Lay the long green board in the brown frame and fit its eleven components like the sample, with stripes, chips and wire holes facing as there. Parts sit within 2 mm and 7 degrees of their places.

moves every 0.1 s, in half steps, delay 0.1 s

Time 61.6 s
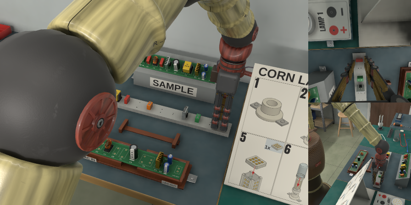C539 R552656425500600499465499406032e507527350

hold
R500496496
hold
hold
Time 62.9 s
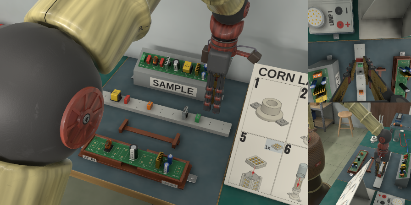C539 R539642430500600499465499406023e497520350

R394496526
R392496510
R392496488
R396494470
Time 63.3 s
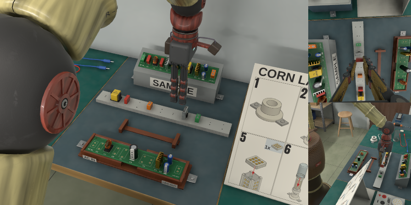C539 R516642435501600499465499406023e485516350

R402496450
R408496440
R412496432
R414496430
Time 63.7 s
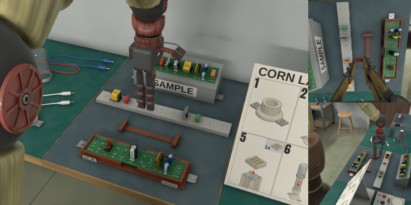C539 R495642425501600500465500406023e475507342

R414498428
R414500430
R418506432
R426516438
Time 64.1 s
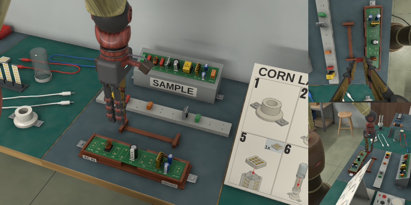C539 R476642410501600499465500406023e466500333

R450528458
R474534478
R492532492
R500522496500500502500
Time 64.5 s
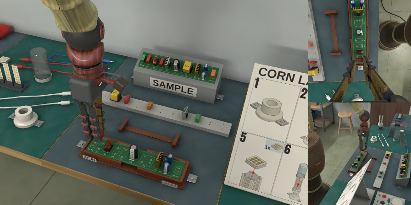C539 R467649402501600499465499406023e463501334

R502510496
hold
hold
hold
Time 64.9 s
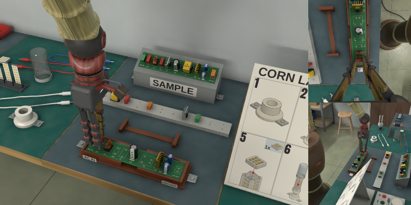C539 R467652402500600499465499406023e463502335

hold
hold
hold
hold
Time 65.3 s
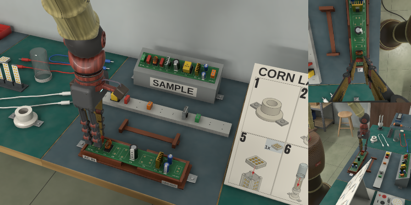C539 R467652402500600499465499406023e463502335

hold
R500500498
R502502498
R502502498
R500502498
R500502496
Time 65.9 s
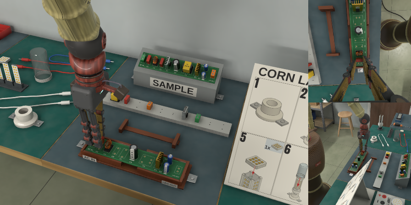C539 R467653402500600499465499406023e463503336

R500504496
R500504498
R500502498
hold
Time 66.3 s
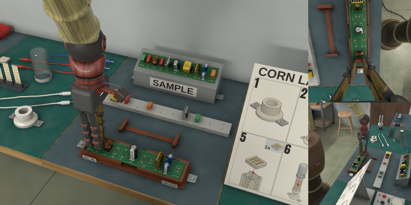C539 R467654402500600499465499406023e463504336

hold
R502498496500500500510
R502498496500500500506
hold
R500498498
R500496498
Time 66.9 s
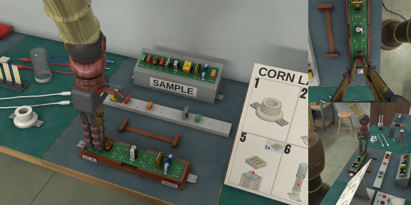C539 R467654402500600499465499406027e464504336

hold
hold
hold
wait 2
R500484498
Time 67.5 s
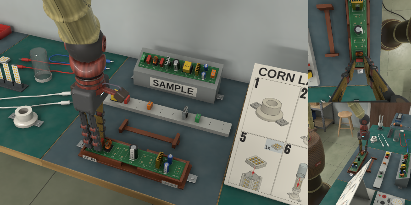C539 R467654402500600499465499406029e463504336

R500468498
R502458500
R506456508
R516466538
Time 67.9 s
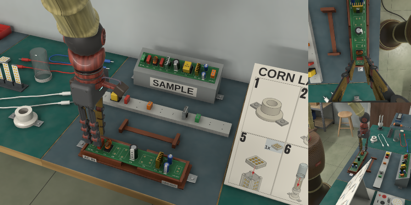C539 R467648403500600499465499406029e463500333

R528478568500500500503
R536492586
R538496594
R538496594
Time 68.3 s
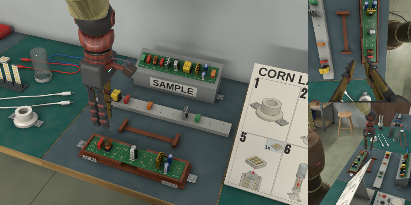C539 R473645418500600498465498406029e467507343

R538494592
R538496590
R536498588
R530504576
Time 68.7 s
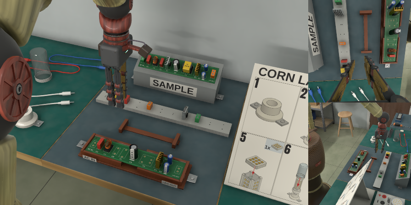C539 R481645439500600498465498406032e471518355

R524510558
R512514530
R504514508504500500500
hold
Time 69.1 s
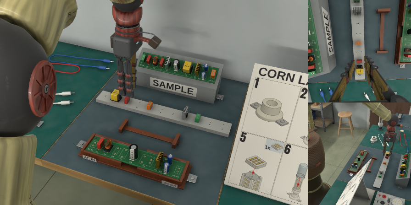C539 R485648450500600498465498406032e473525361

hold
R500496496
hold
hold
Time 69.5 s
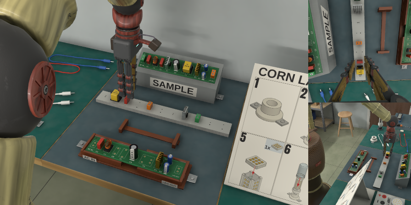C539 R485649450500600499465499406032e473525360

hold
hold
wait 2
R500506498
R500516498
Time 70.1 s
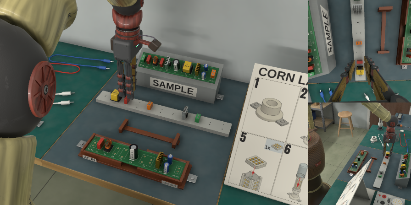C539 R485649450500600499465499406032e473525361

R500522496
R500522496
R500516496
R500510496
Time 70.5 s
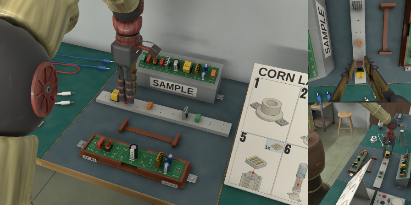C539 R485655450500600499465499406032e473528362

R500502498
hold
hold
R502496496500498500487
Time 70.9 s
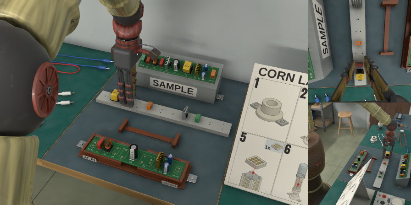C539 R485656450500600499465499406032e473528362

hold
hold
R500496498
hold
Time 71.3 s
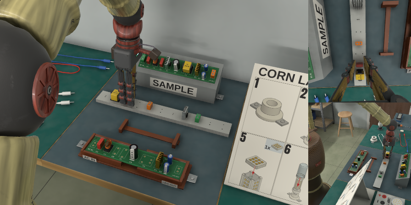C539 R485656450500600499466499406024e473529363

hold
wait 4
R500488496
R500474496
R500454494
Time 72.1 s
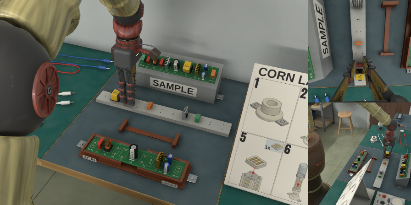C539 R485654450500600499466499406023e473527362

R500440486
R498442458
R496456428
R494474406
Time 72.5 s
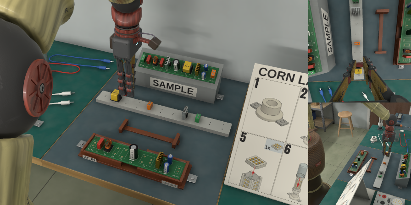C539 R485644444500600500466500406023e472516353

R494488398
R494496394
R494498396
R494498396
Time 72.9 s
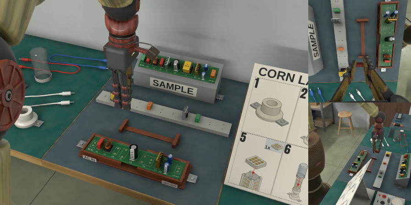C539 R483642423500600500466500406023e471505340

R494500396
R494510404
R496520418
R498530446
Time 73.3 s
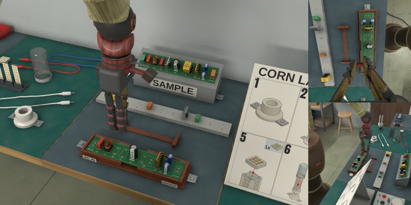C539 R482644401500600500466500406023e470499329

R498534474
R500530492
R500520498
hold
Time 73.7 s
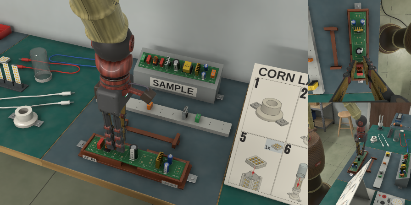C539 R482651397500600499466499406023e471501331

R500498494
hold
Re504500520
hold
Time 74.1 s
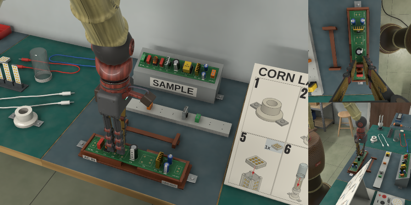C539 R482652396500600499466499406023e471501332

hold
hold
hold
hold
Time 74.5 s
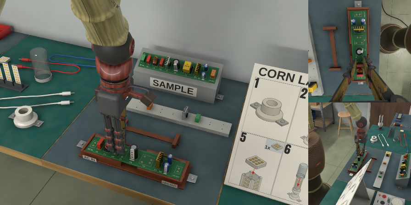C539 R482652396500600499466499406023e471501332

hold
hold
R500498498
R502500496
R502502496
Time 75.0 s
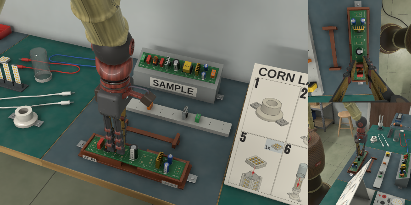C539 R482652396500600499466499406023e471501332

R500502496
R500502498
R500502498
R500504498
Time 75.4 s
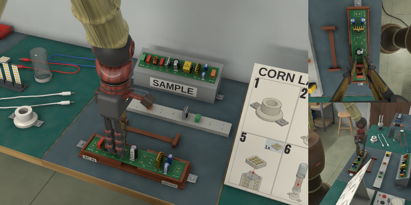C539 R482653396500600499466499406023e471501333

R500504496
hold
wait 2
R502498498500500500510
R502498498500500500506
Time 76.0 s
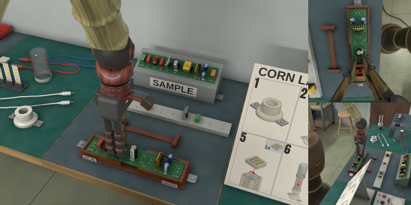C539 R482654396500600499466499406023e471502333

hold
hold
hold
hold
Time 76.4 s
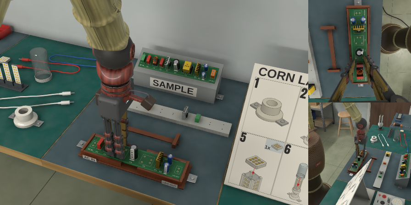C539 R482654396500600499466499406032e471502334

hold
hold
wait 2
R500482496
R500468496
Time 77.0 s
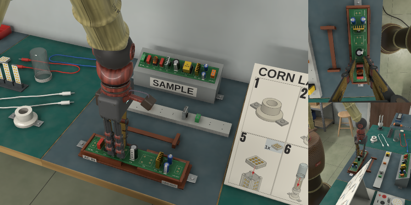C539 R482654396500600499466499406029e471501333

R500456498
R504452502
R522458518
R544470536500500500509
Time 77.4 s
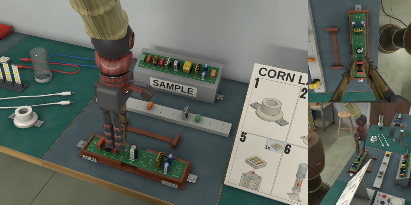C539 R483645397500600499466499406029e471498329

R564486552
R576494564
R580496566
R580496564
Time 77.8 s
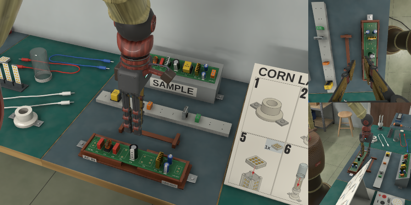C539 R497643410499600498466498406030e478503337

R578494564
R578496564
R578498564
R574502562
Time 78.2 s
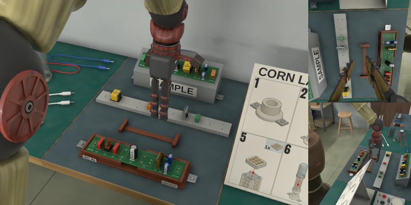C539 R514643424499600498466498406038e487513346

R560512550502502498500
R542520534
R520520516
R506516504
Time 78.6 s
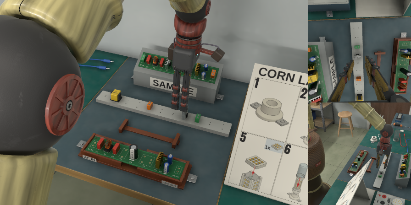C539 R525647435499600498465498406038e493521353

R500508496
hold
hold
hold
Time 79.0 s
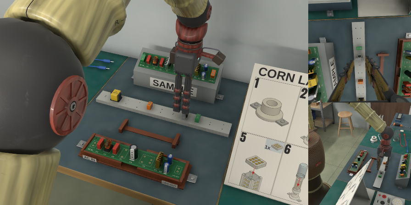C539 R525649435500600499465499406038e493522353

hold
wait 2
R500504496
R500514496
R500518496
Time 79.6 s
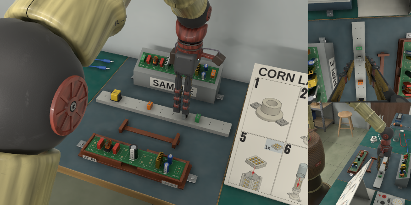C539 R525650435500600499465499406038e493523354

R500512498
R500504498
hold
R500496496500500500487
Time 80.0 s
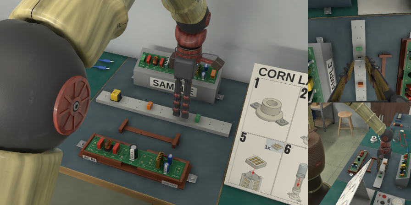C539 R525653435500600499465499406038e493524354

hold
hold
hold
hold
hold
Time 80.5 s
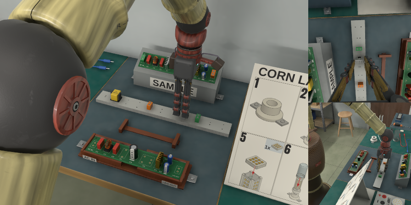C539 R525653435500600499465499406030e493524354

hold
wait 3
R500486498
R500474496
R498452494
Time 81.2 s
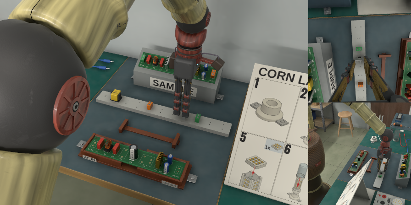C539 R525651435500600499465499406029e493523353

R490438488
R468440468
R442458446
R426478432
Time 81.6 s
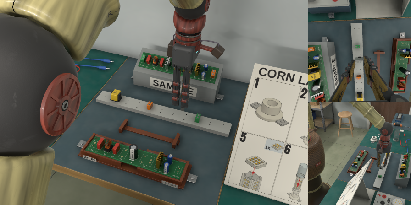C539 R521641430500600499465499406029e488512346

R422490428
R422498426
R422498428
R422498426
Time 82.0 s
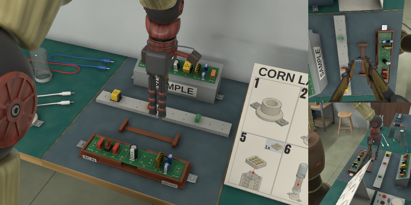C539 R503639415501600499465500406029e479502336

R422498426
R424508430
R434518438
R458530458
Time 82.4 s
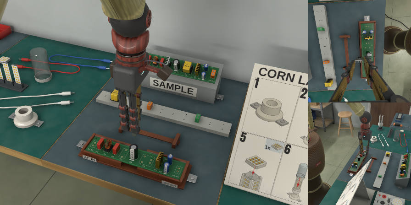C539 R487641400501600499465500406029e471497327

R480534480
R496530494
R500522496500500502500
R500510496
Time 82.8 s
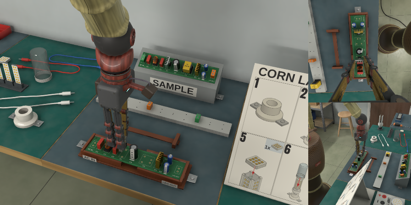C539 R483648396500600498465498406029e471499330

hold
hold
hold
hold
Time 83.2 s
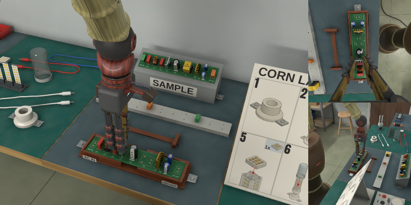C539 R483649396500600499465499406029e471499330

hold
hold
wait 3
R502498496
R502500496
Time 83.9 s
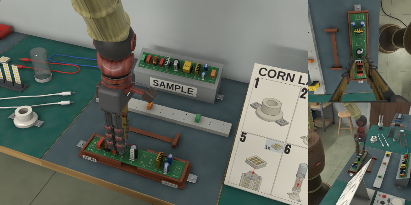C539 R483649396500600499465499406029e471499330

R500502496
R500502498
R500504498
R500504498
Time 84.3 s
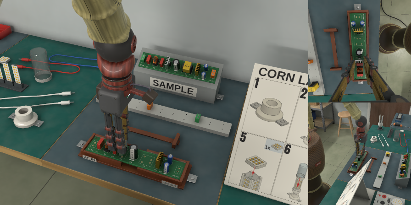C539 R483650396500600499465499406029e471500331

R500504496
R502502496
hold
hold
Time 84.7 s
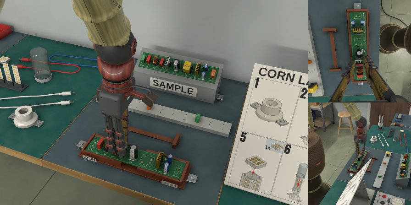C539 R483651396500600499465499406029e471501331

hold
R500496498500500500510
R500496498500500500506
hold
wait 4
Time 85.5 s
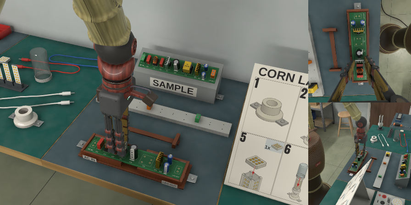C539 R483651396500600499465499406035e471501332

hold
R500484498
R500470498
R504462506
R508462520
